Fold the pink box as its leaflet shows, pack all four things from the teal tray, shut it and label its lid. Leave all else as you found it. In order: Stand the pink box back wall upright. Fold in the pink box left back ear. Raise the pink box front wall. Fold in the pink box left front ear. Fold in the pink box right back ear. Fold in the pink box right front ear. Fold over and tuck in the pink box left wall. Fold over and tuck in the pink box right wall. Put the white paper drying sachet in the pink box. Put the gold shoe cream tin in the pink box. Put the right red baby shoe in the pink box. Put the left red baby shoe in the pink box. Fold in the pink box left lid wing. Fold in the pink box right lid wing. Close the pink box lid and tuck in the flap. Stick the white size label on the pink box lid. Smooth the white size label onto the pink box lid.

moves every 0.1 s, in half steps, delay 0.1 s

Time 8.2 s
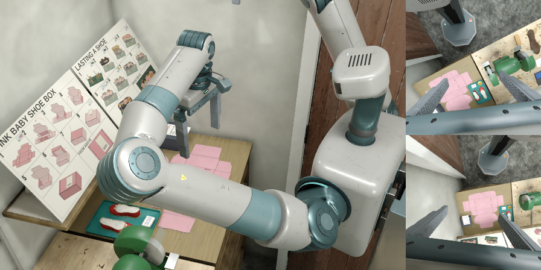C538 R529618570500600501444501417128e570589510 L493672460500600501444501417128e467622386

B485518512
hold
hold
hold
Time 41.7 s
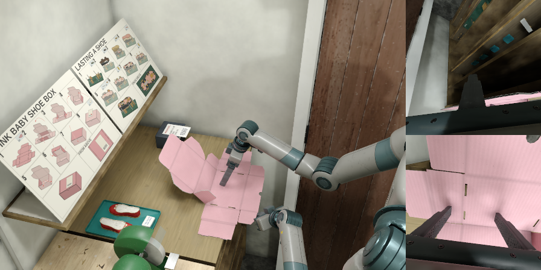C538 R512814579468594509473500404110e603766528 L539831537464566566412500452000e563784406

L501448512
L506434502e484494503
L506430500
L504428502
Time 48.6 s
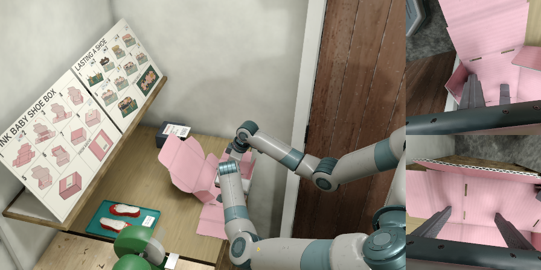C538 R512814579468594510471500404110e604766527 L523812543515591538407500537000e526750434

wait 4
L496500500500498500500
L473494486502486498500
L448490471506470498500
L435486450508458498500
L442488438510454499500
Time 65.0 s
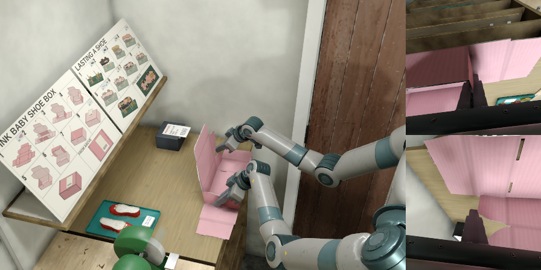C538 R505803608450576541447511416000e607766532 L501813536443580515475500403003e552763442

R523538417475508476500
R506542400471496480500
R500542394475490486500
R510522406480488495500
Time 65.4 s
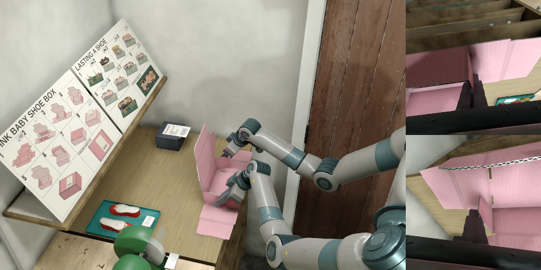C538 R510807596462586533444507418000e604767527 L501813536442580515475500403003e552763442

R513520411484486499500
R513518417486484501500
R484508429486480505500
R453504447482478505500
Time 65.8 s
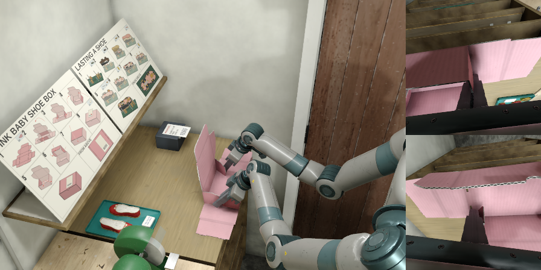C538 R511810581460589522450499413000e606771522 L501813536442580515475500403003e553763442

R446500469484480505500
R461500486
hold
hold
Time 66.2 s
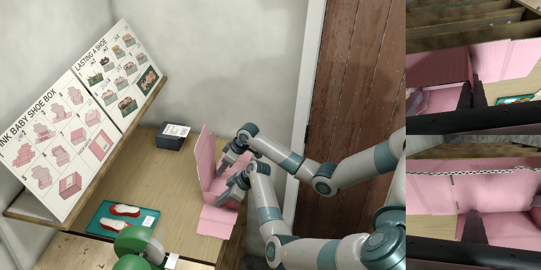C538 R504810576456589511459491409000e603768522 L501813536442580515475500403003e553763442

R498498498
hold
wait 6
R520498507504506498500
R549498519512516495500
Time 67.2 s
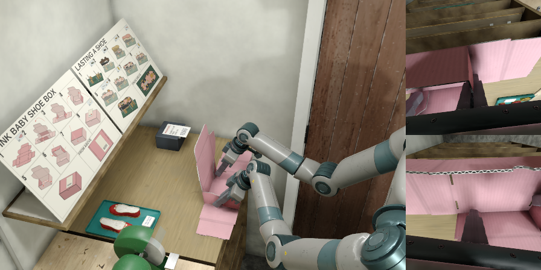C538 R504810576456589511459491409000e602768523 L501813536442580515475500403003e553763442

R554496543518522495500e525522487
R528496570520524495500
R499492590520520497500
R486490603520518499500
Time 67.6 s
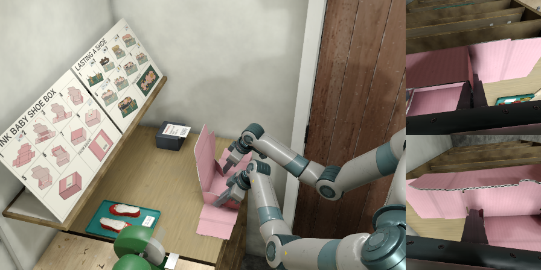C538 R511810582460589522450499413000e606771521 L501813536442580515475500403003e553763442

R499464582516520499500
R521426547510522499500
R549410511504530494500
R573426492500538492500
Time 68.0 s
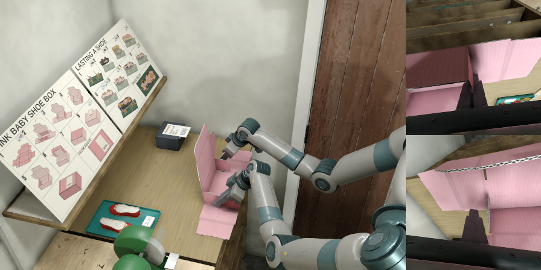C538 R510805596464587534441507420000e603766526 L501813536442580515475500403003e553763442

R587458483497544490500
R595482482497548490500
R597496480495548490500
R597500478497550488500
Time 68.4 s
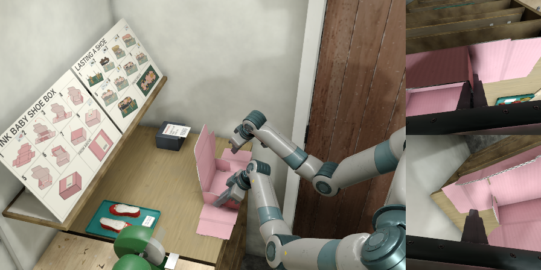C538 R524795595476588541424509435000e604769522 L501813536442580515475500403003e553763442

R597502480497550488500
R597502480497550488500
R585514481497544490500
R567534484496534492500
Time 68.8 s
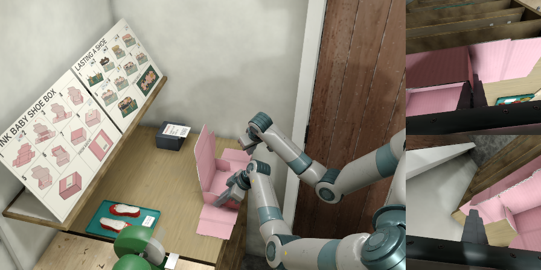C538 R540794592493590544410513459000e606772517 L501813536442580515475500403003e553763442

R541558490498522494500
R516576495
R488572501498498498500
R459554508498486502500
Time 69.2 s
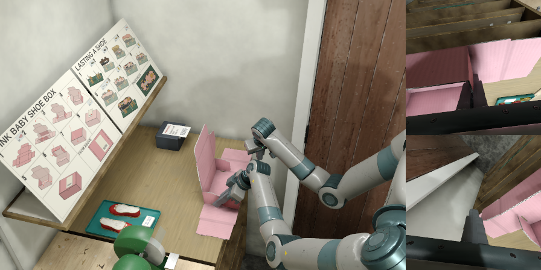C538 R549802590503590543405516474000e608775513 L501813536442580515475500403003e553763442

R439530514496472506500
R431512516494462508500
R429502516492456508500
R431500514490452507500
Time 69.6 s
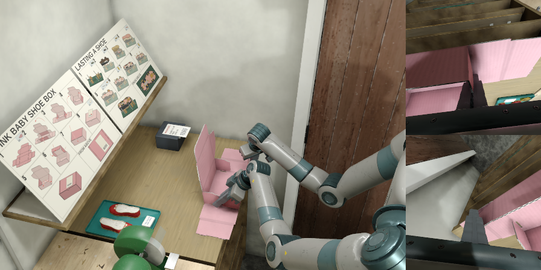C538 R541809592496591541409513462000e607774515 L501813536442580515475500403003e553763442

R436496506488452505500
R444494491488452505500
R455492475488452503500
R464494462486452503500
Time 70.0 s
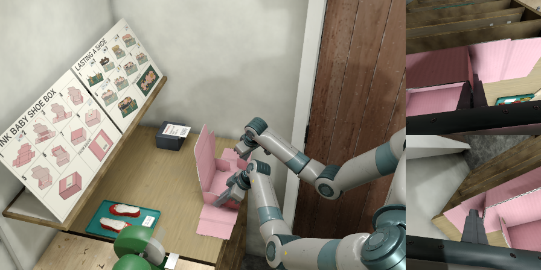C538 R530809594484593532422507438000e606770522 L501813536442580515475500403003e553763442

R471492448484454503500
R478490433482456507500
R489488421481458509500
R505488414481460509500
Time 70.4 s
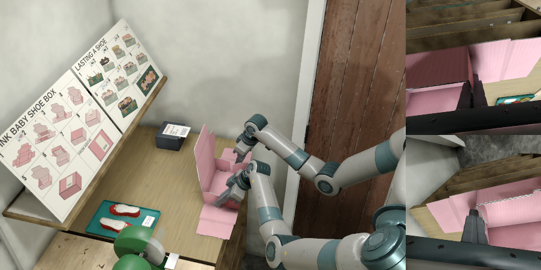C538 R525808586475595518442500419000e606769524 L501813536442580515475500403003e553763442

R515488413482464507500
R521488413484470505500
R518492431488478503500
R511496457
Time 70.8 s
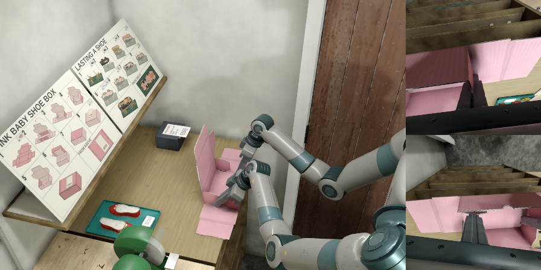C538 R526806572468595502461489409000e610773521 L501813536442580515475500403003e553763442

hold
hold
R502502496498500500500
hold
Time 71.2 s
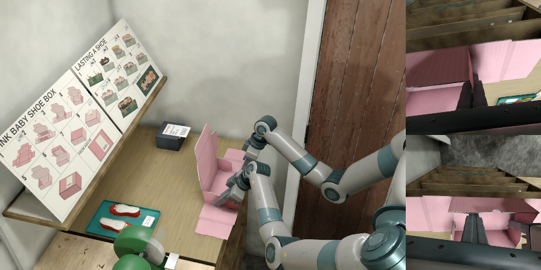C538 R527805567467594498466486407000e611774520 L501813537443580517473501404003e552763441

hold
hold
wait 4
R500502504500502498500
R492506530504510496500
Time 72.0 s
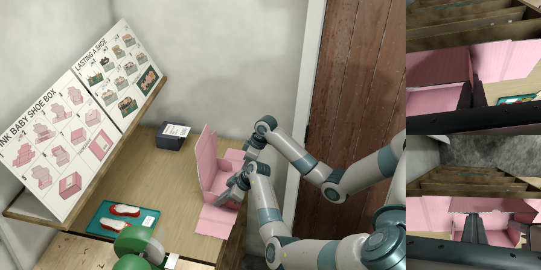C538 R528805567466594497466485407000e612774520 L501813537443580517473501404003e552763441

R484510559510520495500
R479512583514530493500
R481512587518534493500
R489508580518534493500
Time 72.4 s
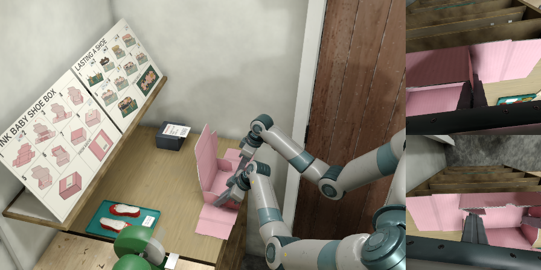C538 R525807576470595505456491411000e609772522 L501813537443580517473501404003e552763441

R500508570518534493500
R510504561516536495500
R515500551514534495500
R514464541510526497500
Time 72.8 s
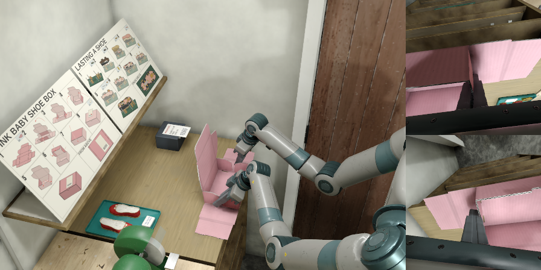C538 R526807588476595520439501421000e606769525 L501813537443580517473501404003e552763441

R508424531506512498500
R494404504506492504500
R482416473508472506500
R471446448509460511500
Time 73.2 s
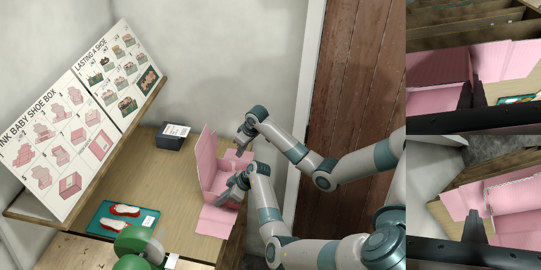C538 R526796592476594525435504424000e604767527 L501813537443580517473501404003e552763441

R465466442509458511500
R475484454506470506500
hold
R495498490500494502500
